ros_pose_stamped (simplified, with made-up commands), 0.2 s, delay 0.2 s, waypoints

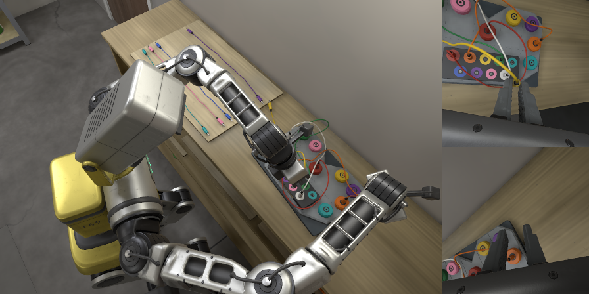R 643 -302 168, 51 7 -86, -15 -97 -17, 23. L 470 -167 166, 45 -18 -87, 4 -97 22, 11. Base. Camera 157 -435 928, 17 48 -86, 94 -35 -1
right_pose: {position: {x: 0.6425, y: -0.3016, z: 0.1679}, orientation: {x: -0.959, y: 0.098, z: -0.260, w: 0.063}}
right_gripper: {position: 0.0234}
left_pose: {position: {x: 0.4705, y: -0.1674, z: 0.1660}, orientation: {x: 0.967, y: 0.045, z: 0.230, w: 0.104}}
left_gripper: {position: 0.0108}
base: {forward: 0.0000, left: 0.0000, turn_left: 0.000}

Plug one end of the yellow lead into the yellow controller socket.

right_pose: {position: {x: 0.6425, y: -0.3000, z: 0.1676}, orientation: {x: -0.958, y: 0.098, z: -0.261, w: 0.061}}
left_pose: {position: {x: 0.5068, y: -0.1277, z: 0.1060}, orientation: {x: 0.961, y: -0.073, z: 0.267, w: 0.026}}
left_gripper: {position: 0.0000}
